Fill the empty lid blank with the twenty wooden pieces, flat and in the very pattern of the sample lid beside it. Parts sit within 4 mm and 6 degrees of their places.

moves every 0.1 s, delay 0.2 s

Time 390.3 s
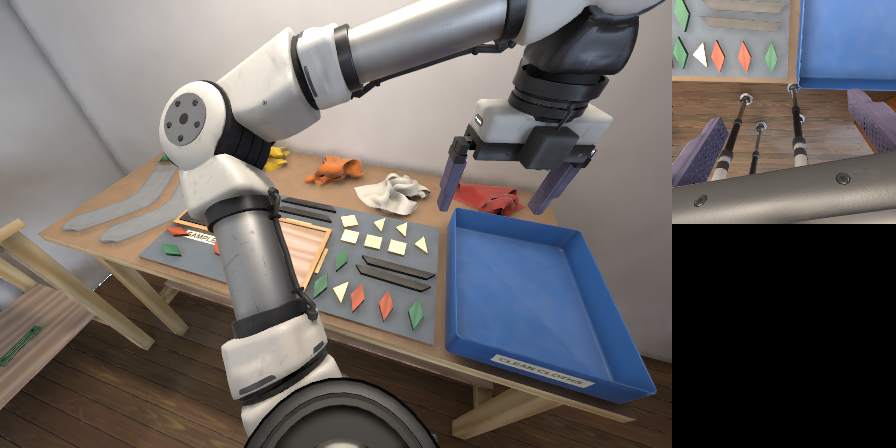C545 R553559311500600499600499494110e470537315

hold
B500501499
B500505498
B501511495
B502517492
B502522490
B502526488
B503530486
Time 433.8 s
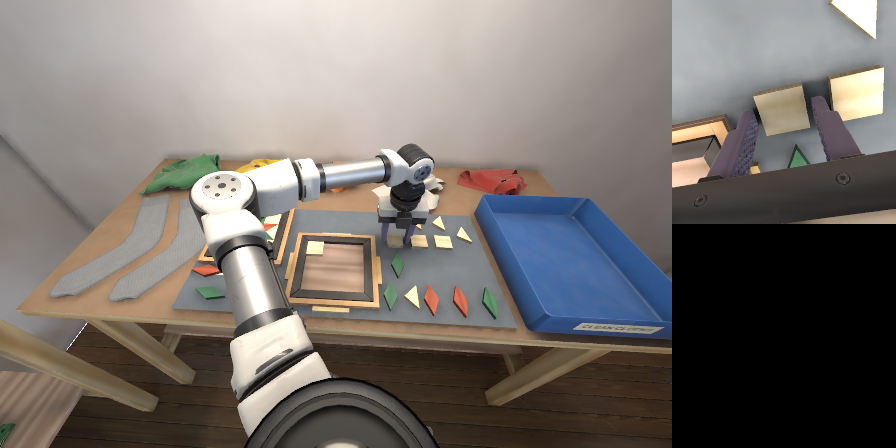C545 R542633363500600500600500494050e461569322

hold
hold
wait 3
R500490500
R498480499
R488478496
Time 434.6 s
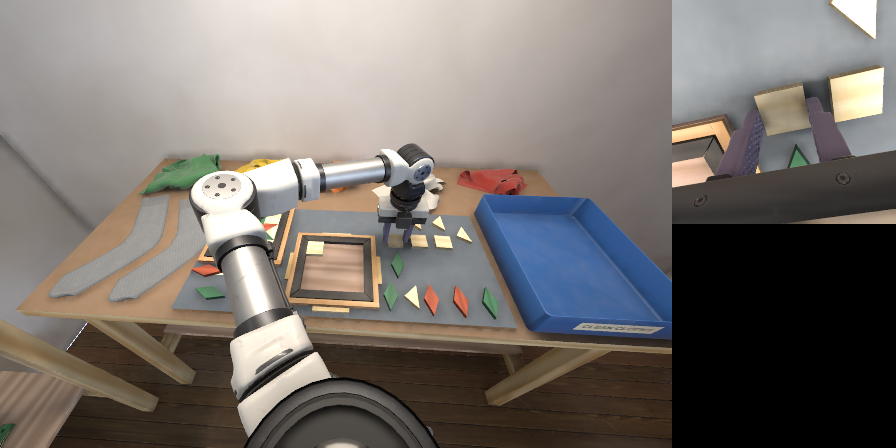C545 R542633363500600500600500494040e461569322

R484486494
R489495497
hold
hold
R505502501500500500512
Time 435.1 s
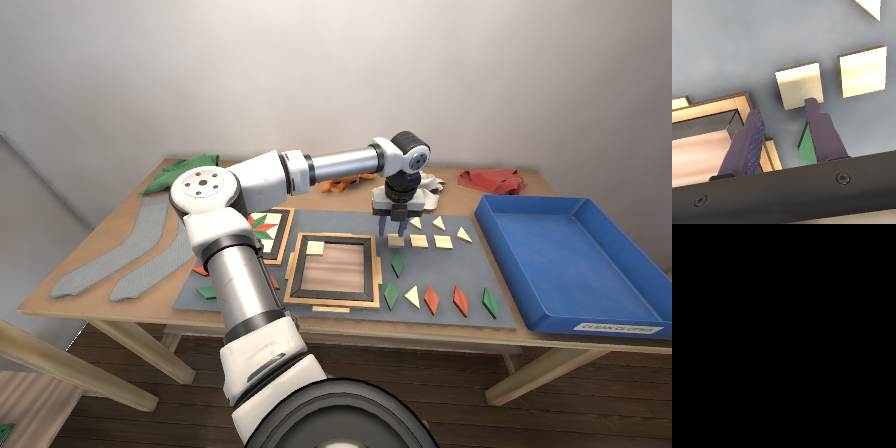C545 R537625361501600501600499494038e457565319

R509503503
R511505504
R510504504500499501500
R507503502
hold
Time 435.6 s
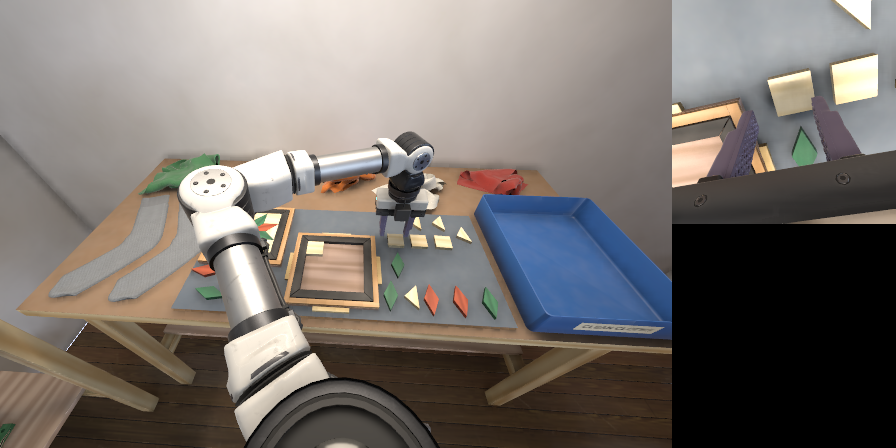C545 R541627362500600500600500494050e460566321

hold
hold
R501506500500500499500
R502511500
R501513500500501499500
R501511500
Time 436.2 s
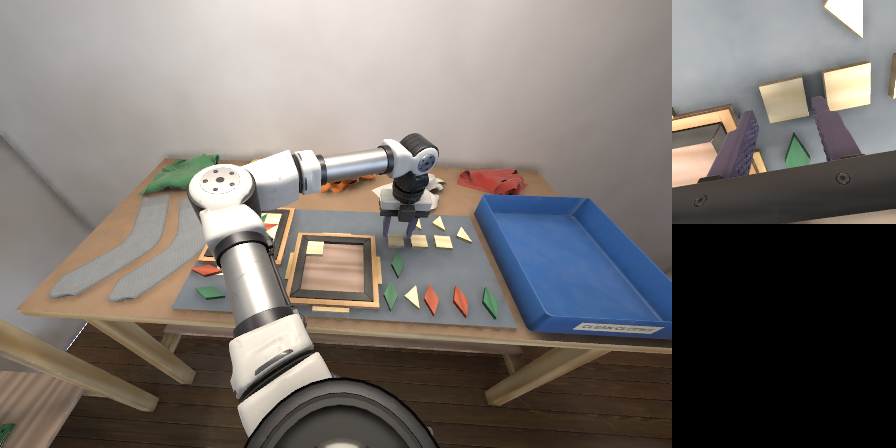C545 R542630363500600500600500495050e461568322

R500508500
R500505500
hold
R500501500
R500500500500500500488
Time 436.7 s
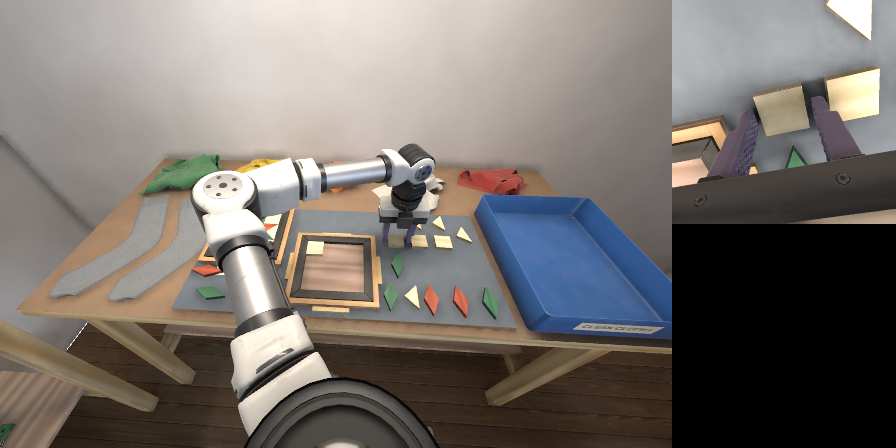C545 R542633363501600501600499494050e461569322

hold
R500500500
hold
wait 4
R500490500
R498480499
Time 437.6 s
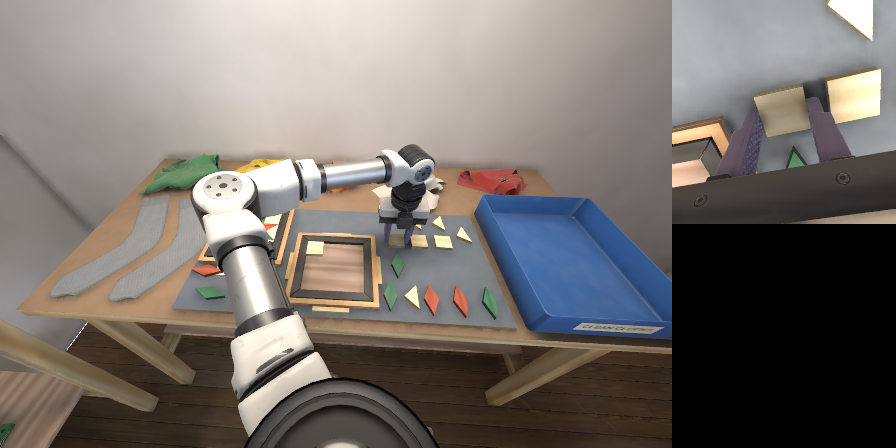C545 R542633363501600501600499494041e461569322

R488477496
R475483491
R459491486
R450497482
R450501482
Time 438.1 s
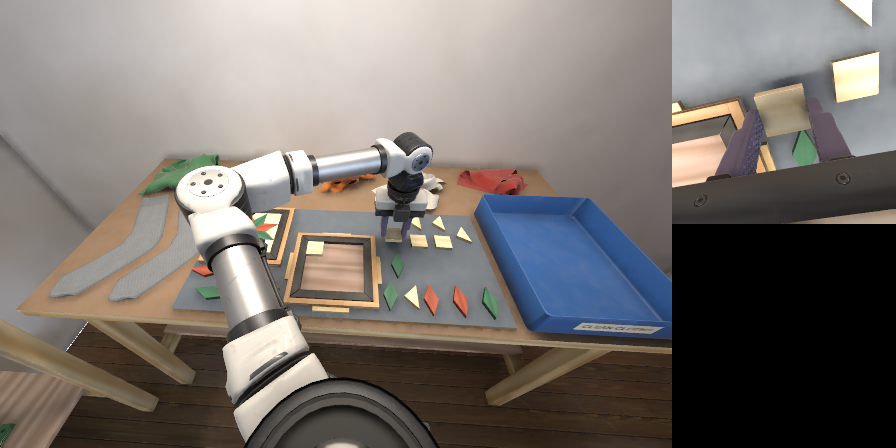C545 R535625360501600501600499494041e452565316

R458504484
R472507490
R484508494
R493505497
hold
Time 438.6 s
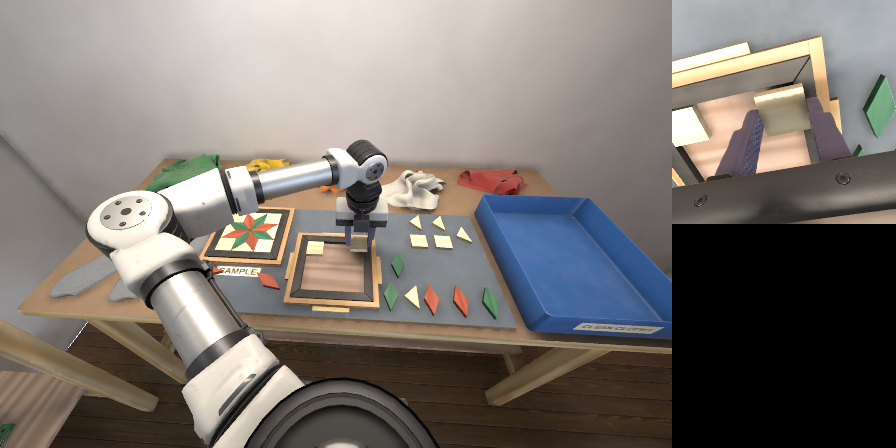C545 R514627353501600501600499494041e437566304

R500500500
hold
R500501501497500501500
R499501501482500501500
R500501501468501501500
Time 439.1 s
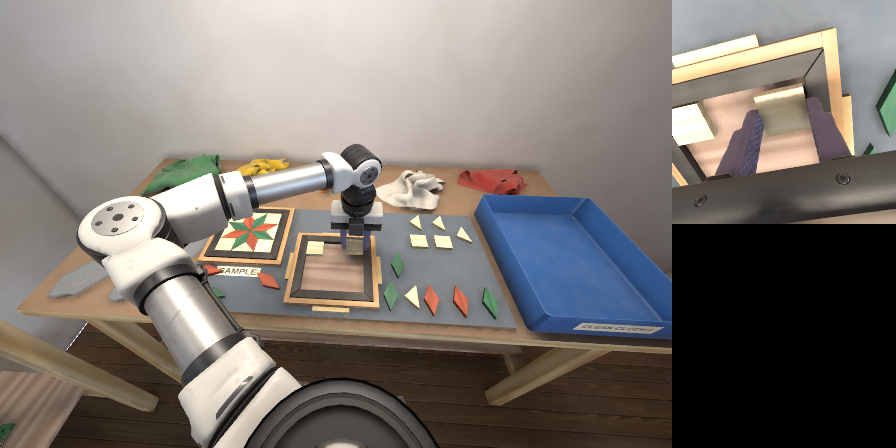C545 R513628353500600499600499494041e437566304

R501502501474501500500
R501504500489500500500
R501503500
R503504502
R503503503
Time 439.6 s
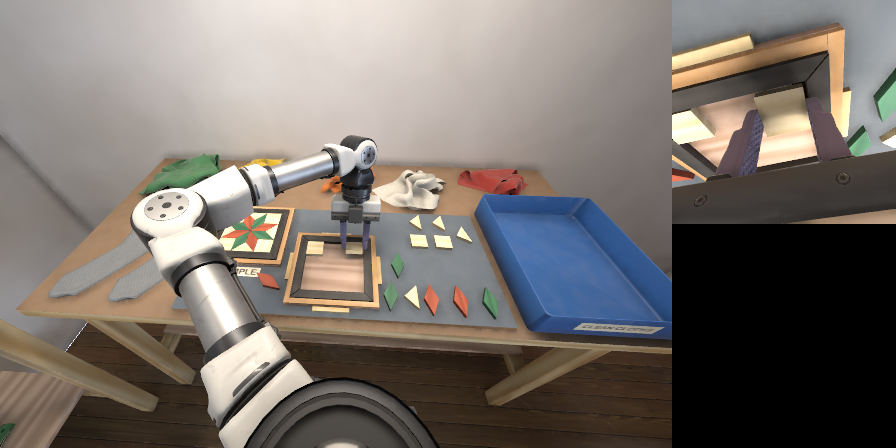C545 R514629353500595468600498494041e446570312

R501502501500500500505
hold
hold
hold
hold
